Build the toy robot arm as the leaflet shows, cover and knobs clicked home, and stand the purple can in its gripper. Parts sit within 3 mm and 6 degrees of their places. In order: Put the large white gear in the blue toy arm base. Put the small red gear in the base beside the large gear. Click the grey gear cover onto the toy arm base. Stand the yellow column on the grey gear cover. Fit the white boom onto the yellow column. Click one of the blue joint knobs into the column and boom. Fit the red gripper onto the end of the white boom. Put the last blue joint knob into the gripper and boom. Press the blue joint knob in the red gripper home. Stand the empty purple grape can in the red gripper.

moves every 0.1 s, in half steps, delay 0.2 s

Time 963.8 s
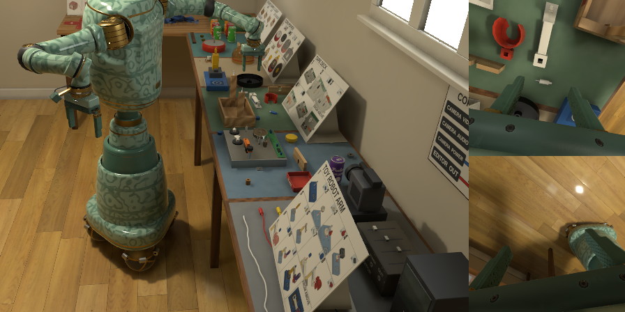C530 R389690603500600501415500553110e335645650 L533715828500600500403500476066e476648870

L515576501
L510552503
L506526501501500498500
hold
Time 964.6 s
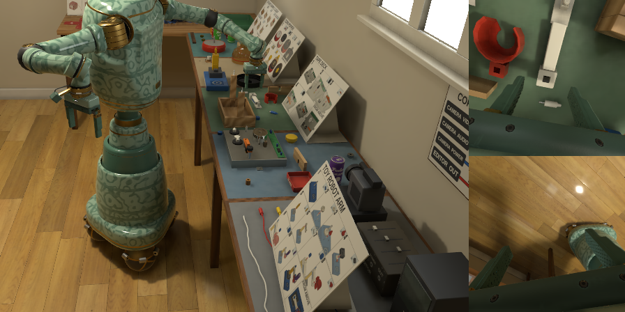C530 R389690602500600501415500553110e335645650 L537733828500600500403500477066e478657865

L499532502500498500500
L499544502
L499546502
L499538502
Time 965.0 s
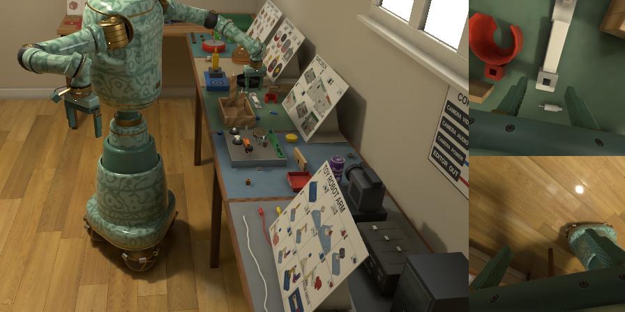C530 R389690602500600501415500553110e335645650 L537739828500600500403500476056e478660863

L500528500
L500518500
L499512502
hold
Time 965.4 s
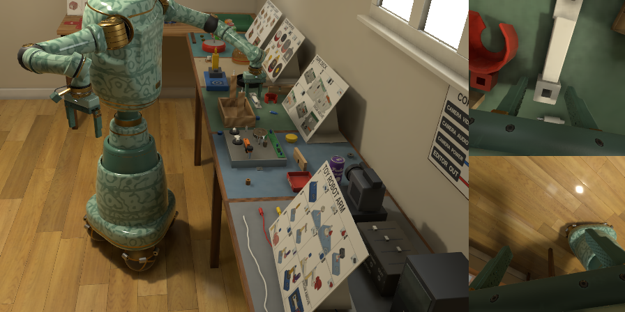C530 R389690602500600501415500553110e335645650 L537746829500600500403500476056e478663861

hold
L500500500500500500468
hold
hold
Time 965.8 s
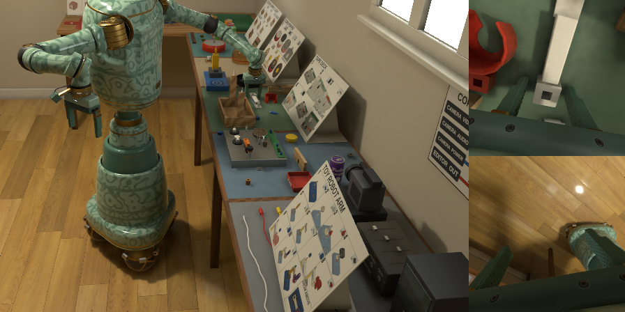C530 R389690602500600501415500553110e335645650 L537747829500600500403500476054e478664861

hold
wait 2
L500476500500500500490
L500450500
L497422505e497456530
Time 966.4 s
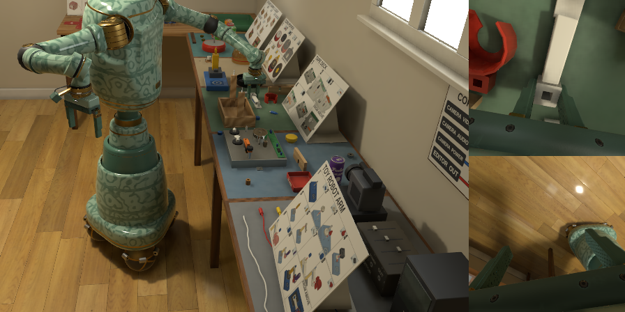C530 R389690602500600501415500553110e335645650 L537747829500600500403500476031e478663861

L493406514e491448538
L486400533e480448546
L477404553500504500500e467450555
L466420575499520502500
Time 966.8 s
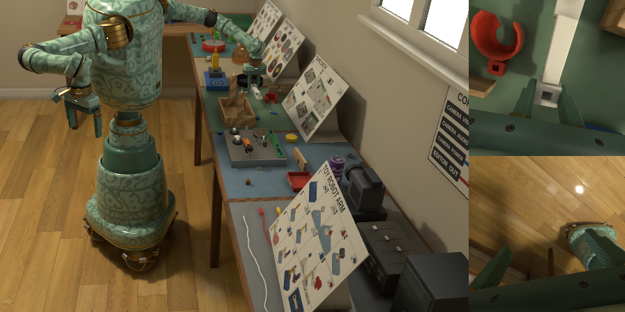C530 R389690602500600501415500553110e335645650 L536729831501600500403501476031e475653869

L457438593499536502500
L455458603499540502500
L453474606501536503500
L455486603501532503500
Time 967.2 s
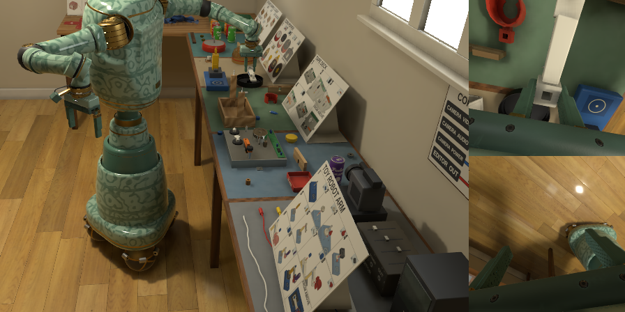C530 R389690603500600501415500553110e335645650 L529714847501600500400501494031e463645883

L460492592501528503500
L468496571500520500500
L476498549500514500500
L488498525
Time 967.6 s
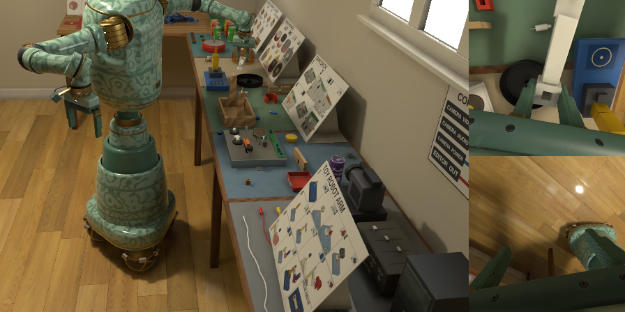C530 R389690603500600501415500553110e335645650 L520711868500600500401500516031e451643891

hold
hold
L500498500
hold
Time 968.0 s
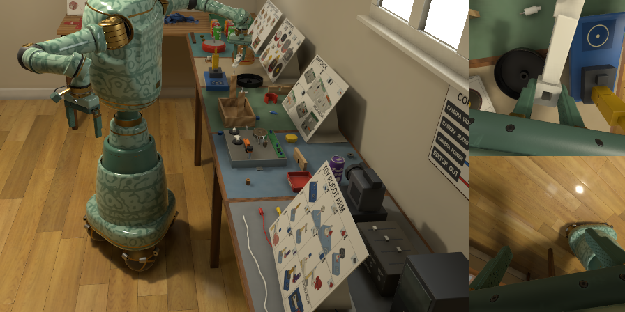C530 R389690602500600501415500553110e335645650 L518711873500600500402500521031e449642892

B498495500
B494487500
B490479500
B487472500
B485467500
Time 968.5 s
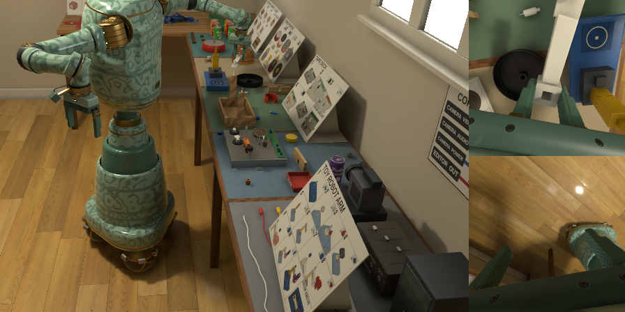C530 R387689600500600501415500553110e332645645 L516711870500600500402500520031e446642887

B483463500
B482462500
B483464500
B484467500
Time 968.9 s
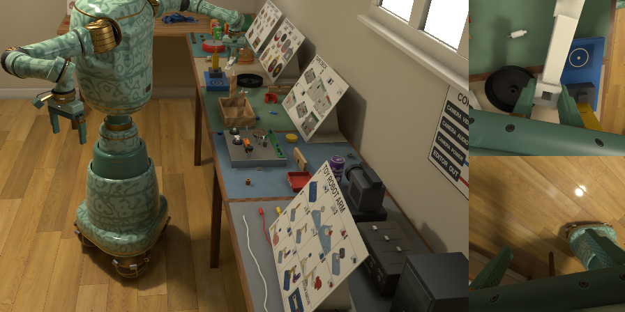C530 R378690586500600501415500553110e322645632 L507711857500600500402500520031e436642874

B487473500
B491480500
B495489500
hold
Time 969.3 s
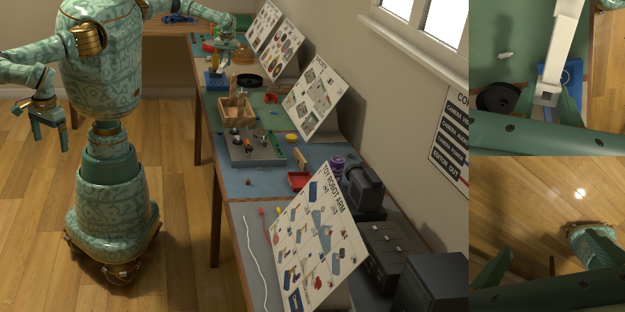C530 R369690575500600501415500553110e315645621 L498711845500600500402500520031e428642864

hold
hold
hold
hold
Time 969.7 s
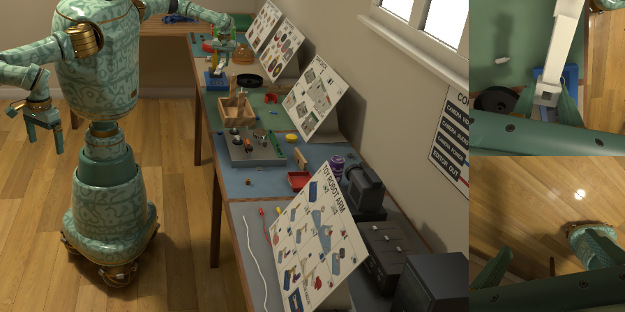C530 R368690574500600501415500553110e314645620 L497711844500600500402500520031e428642863

L500500500
hold
hold
hold
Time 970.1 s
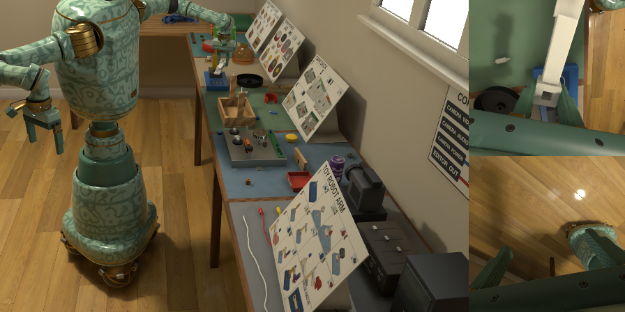C530 R368690573500600501415500553110e314645620 L497711844500600500402500520031e428642863

L495484515
L489470537500498500500
L482462565500490500500
L476462591500480500500
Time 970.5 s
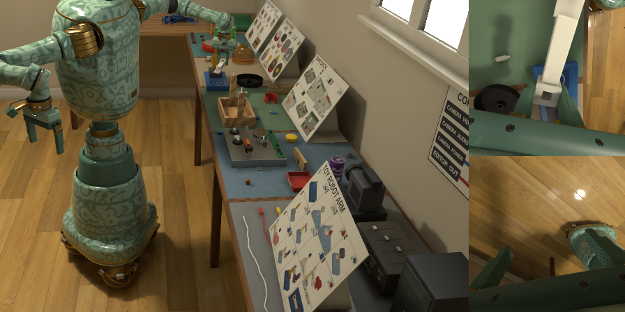C530 R368690573500600501415500553110e314645620 L496708847500600500402500520031e426641864

L471466606500472500500
L469468614500468500500
L471472610502472501500
L473478598502478501500
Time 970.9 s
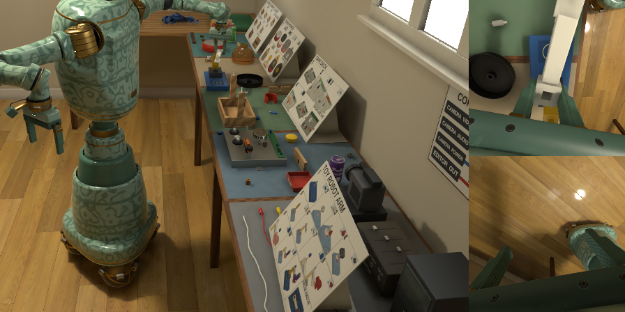C530 R368690573500600501415500553110e314645620 L491701869500600499400500501031e418638867

L479482576502482501500
L485488553502488501500
L494494526500494500500
L498498508500498500500
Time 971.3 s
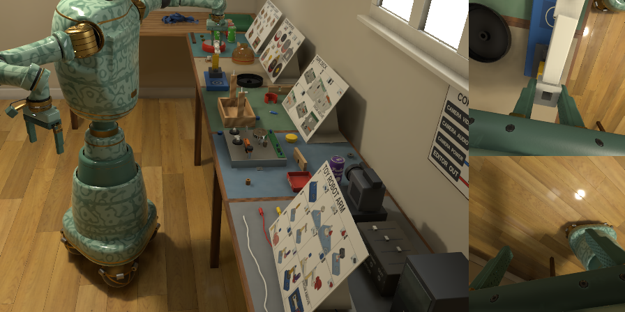C530 R368690573500600501415500553110e314645620 L486697886500600500401500488031e416637867

hold
hold
L504512502500504500500
L505524504502508501500
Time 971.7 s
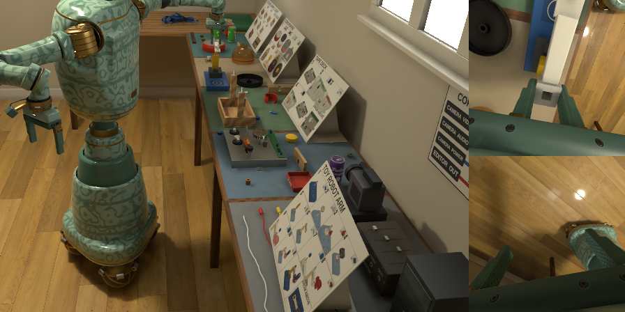C530 R368690573500600501415500553110e314645620 L486697887500600500401500487031e416637867

L503524504
L501518503
L499514502
L500514500
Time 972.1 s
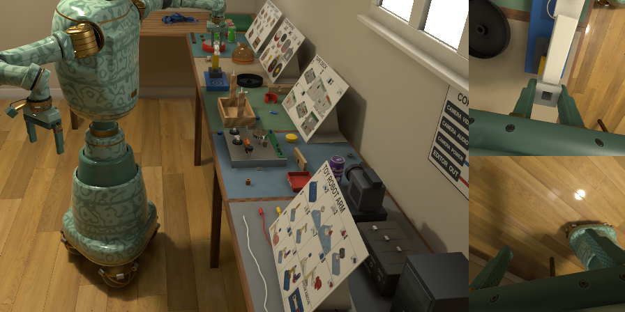C530 R368690573500600501415500553110e314645620 L487701887499600501400499490031e418638867

L500518500
L498524499
L498528499
L500526500
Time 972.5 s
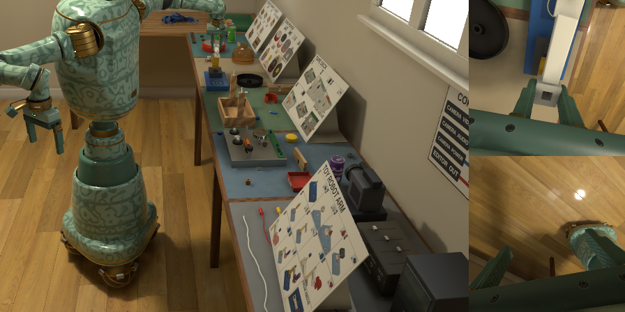C530 R368690573500600501415500553110e314645620 L487706888499600501400499490031e418639867

L500520500
L500514500
L500506500
hold
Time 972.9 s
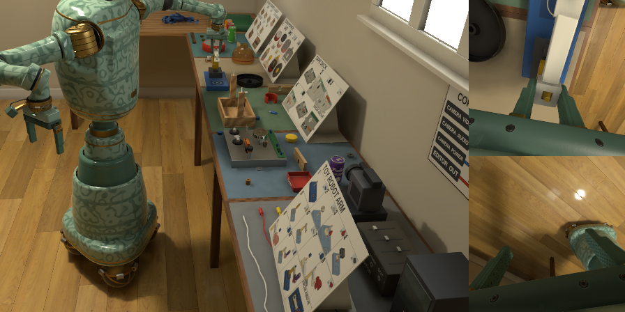C530 R368690573500600501415500553110e314645620 L487710888500600501400500490031e419639867

hold
L501506498498500499513
hold
hold
hold
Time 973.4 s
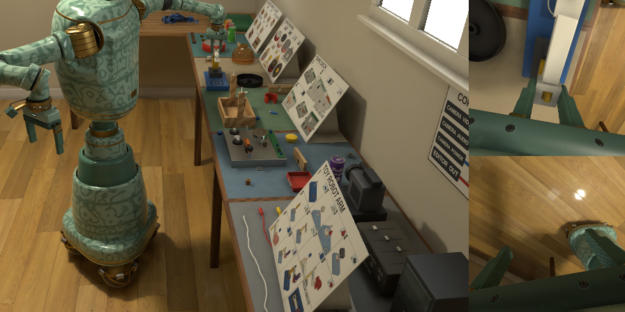C530 R368690573500600501415500553110e314645620 L487710887500600501400500490043e419640867

L497494501
L497472501
L499450493
L496442462
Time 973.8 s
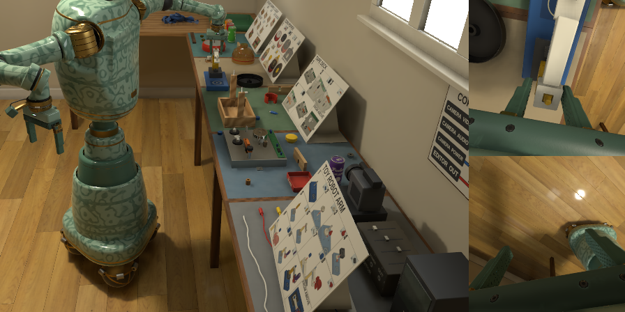C530 R368690573500600501415500553110e314645620 L486710887500600500400500490044e418639867

L492446429502498501503
L487464398502494501500
L485482379500492500504
L484494372497492501500
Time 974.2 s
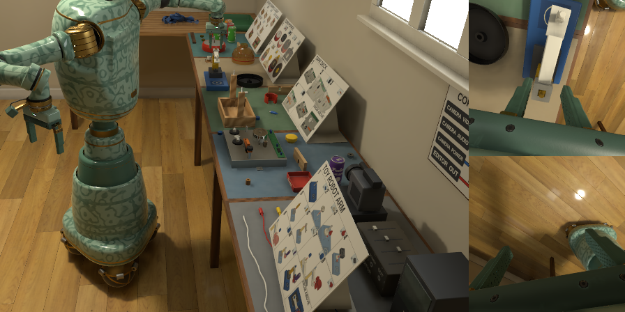C530 R368690573500600501415500553110e314645620 L485698877500600501401501489047e412636868

L483498370497492501500
L483502370497492501500
L486502369497492501503
L488502368497492501500
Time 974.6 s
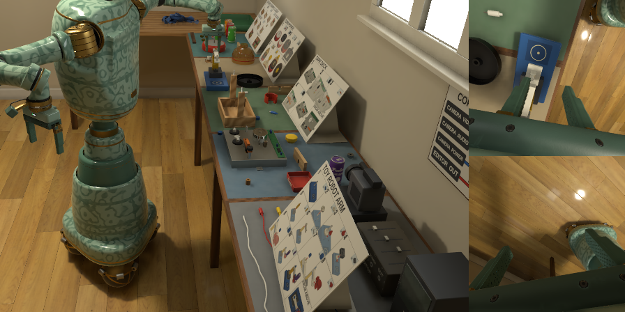C530 R368690573500600501415500553110e314645620 L482697850500600501401501483049e412635869

L492502370498492499500
L497502368498494499500e569520478
L502502368497494501504e584518465
L507500370499492502500
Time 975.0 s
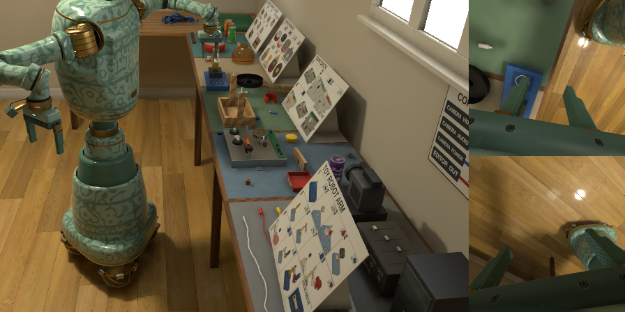C530 R368690573500600501415500553110e314645620 L479697822501600501403501477052e423639865

L510500369499492502500
L514500369498492499500
L519500369498492499504
L524500372498494499500
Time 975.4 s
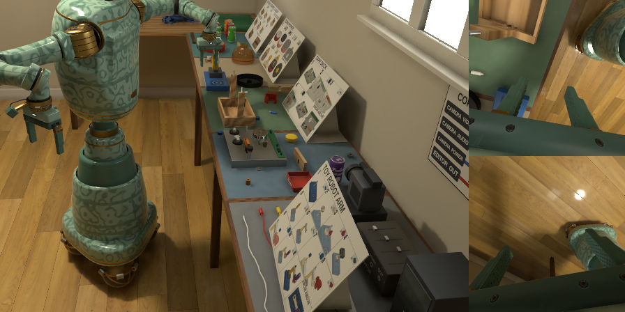C530 R368690573500600501415500553110e314645620 L480697795499600501404500472056e444643853

L530500374498494499500
L533500376498492499500
L536502375498492499504
L538512376498492499500
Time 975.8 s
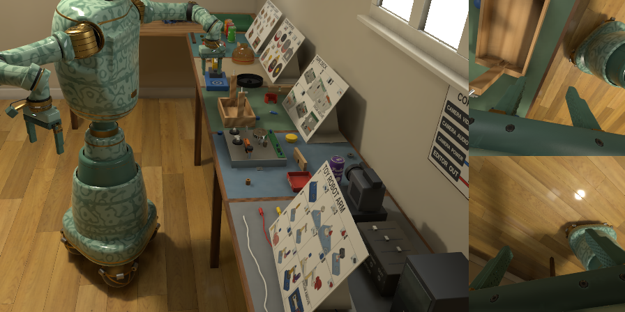C530 R368690573500600501415500553110e314645620 L486698767499600502406500467060e462644832

L537526382498492499500
L534550392496492498500
L528574405496492498500
L522598426
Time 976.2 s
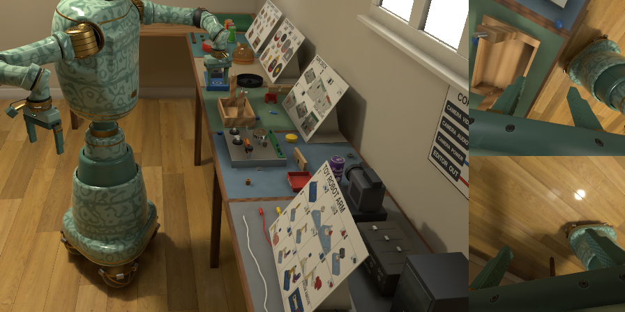C530 R368690573500600501415500553110e314645620 L493701741499600501408500461064e470648807

L516612448499498497500
L511616468
L508610484
L504588495
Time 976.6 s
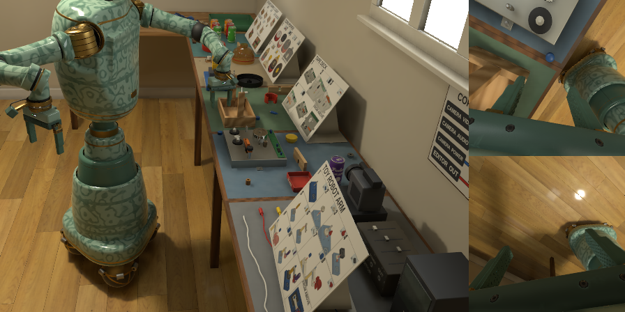C530 R368690573500600501415500553110e314645620 L497722726499600501409499458064e469661791

L502564501
L501534503
hold
hold
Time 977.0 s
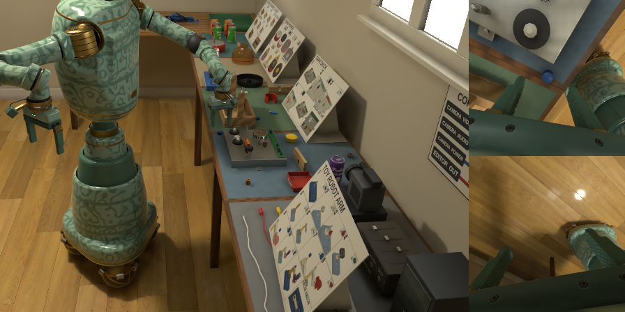C530 R368690573500600501415500553110e314645620 L498739724499600501409500458064e466669787

hold
hold
hold
L499516497500500500482
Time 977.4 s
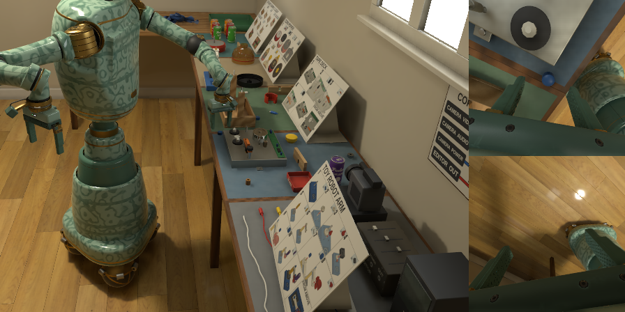C530 R368690573500600501415500553110e314645620 L498739725500600500409500458064e466669788

L498532495
L499534497
L500524500
L500516500
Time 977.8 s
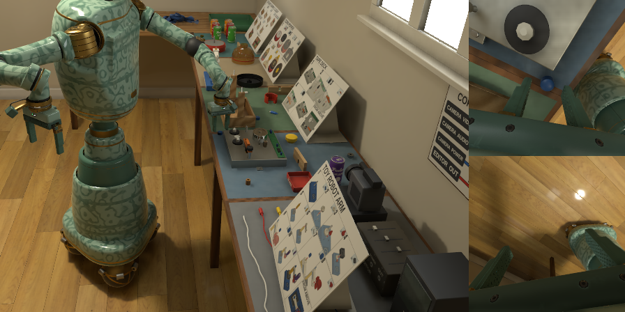C530 R368690573500600501415500553110e314645620 L498745724500600501409500458046e464671786

L498512499
hold
hold
hold
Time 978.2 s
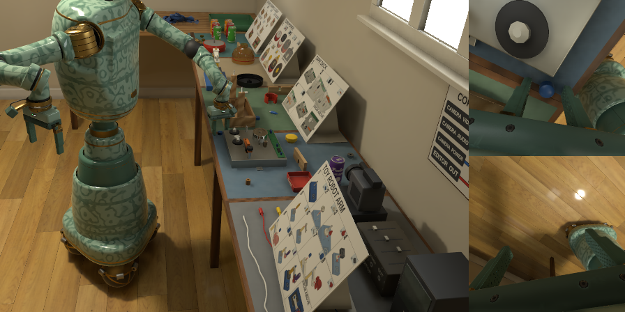C530 R368690573500600501415500553110e314645620 L498747724500600501409500458046e464673785

L501500503500500500466
hold
L500500500
hold
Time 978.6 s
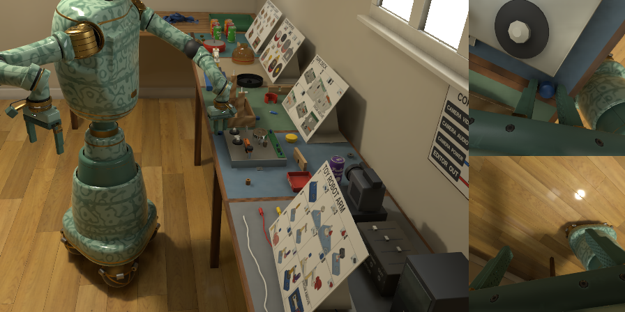C530 R368690573500600501415500553110e314645620 L498747724500600501409500458021e464673785

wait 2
L500476500
L499448502
L500418504
L500398509499500502500
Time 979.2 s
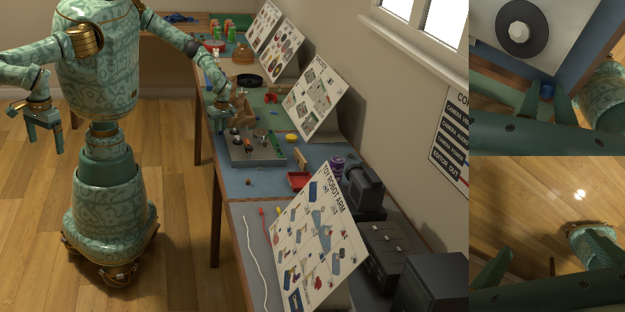C530 R368690573500600501415500553110e314645620 L498744724500600500409500458021e465670787

L500384522
L498384537
L495394560502502501500
L495406580502504501500
